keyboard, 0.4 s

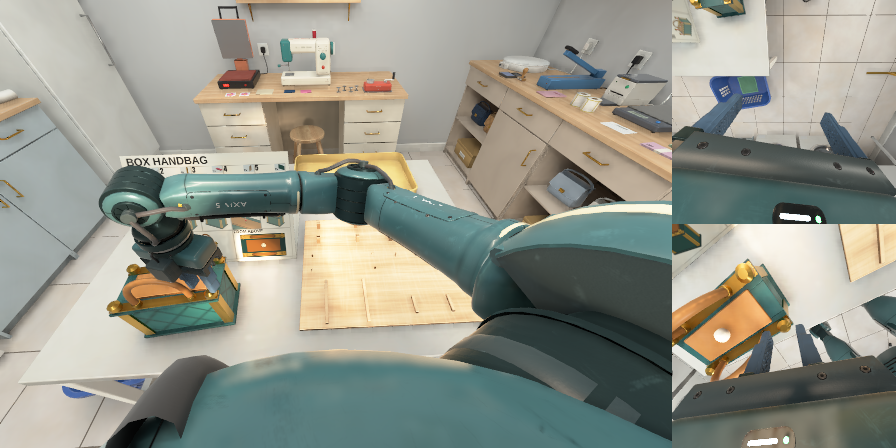R -251 405 237, 0 100 -1, 98 0 -21, 33. L -606 158 41, 0 100 1, -17 1 -98, 110. Base. Head -29 46. Camera 583, 0 72 70, 100 0 0

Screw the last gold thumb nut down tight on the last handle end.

R> d17 r73 w10 z27
